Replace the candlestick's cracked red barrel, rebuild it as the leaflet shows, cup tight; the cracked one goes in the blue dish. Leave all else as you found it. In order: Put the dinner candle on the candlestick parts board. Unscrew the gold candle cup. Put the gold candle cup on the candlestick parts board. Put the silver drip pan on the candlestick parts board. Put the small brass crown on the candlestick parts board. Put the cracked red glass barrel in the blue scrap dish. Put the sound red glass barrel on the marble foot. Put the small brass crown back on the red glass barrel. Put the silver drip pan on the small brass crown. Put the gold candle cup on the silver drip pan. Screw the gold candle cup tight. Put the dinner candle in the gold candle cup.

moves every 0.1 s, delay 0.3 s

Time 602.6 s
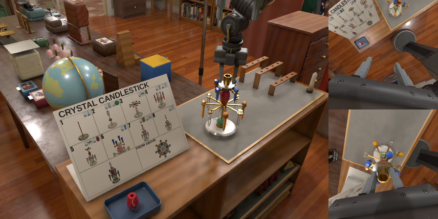C535 R556624476500600500598500482036e610525491 L535543397500600500599500489062e548477335

R500500500
R500500501500500500486
hold
hold
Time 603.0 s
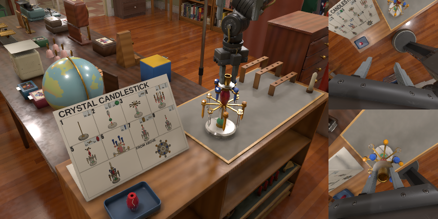C535 R556624476500600500597500525036e610523490 L535543397500600500599500489062e548476335

R500499500
hold
hold
hold
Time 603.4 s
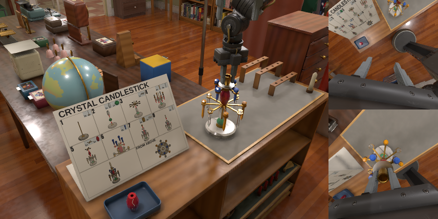C535 R556625476500600500597500525027e610523491 L535543397500600500599500489062e548476335

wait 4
R500498500
hold
hold
R500498500500523500490
R500498500500546500500
R500498500500558500500
R500498500500559500500
R500498500500559500500
R500498500500559500500
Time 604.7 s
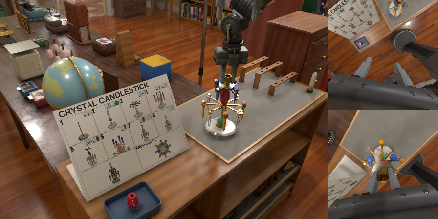C535 R556625476500600500600500494027e610525492 L535543397500600500599500489062e548476335

R500498499500559500500
R500498499500559501500
R500498499500559501500e501504503
R500498499500560501500e501499501
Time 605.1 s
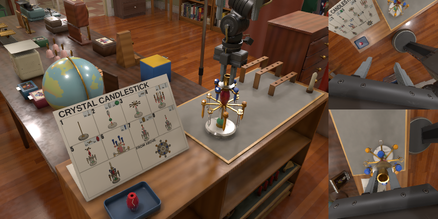C535 R556625476500600500563500422027e610532495 L535543397500600500599500489062e548476335

R501498499500559500500e500497499
R501498499500560500500e500499500
R501498499500559500500e500497499
R500498499500558500500
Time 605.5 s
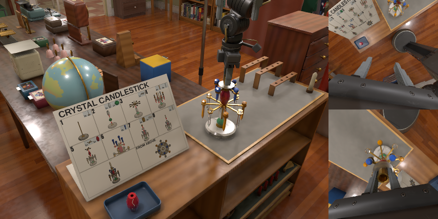C535 R556625476500600500486500401027e610535496 L535543397500600500599500489062e548476335

R500498499500550500500e500500500
R500498499500543500500e500498499
R500498499500539500500
R500498498500538500500e500498499
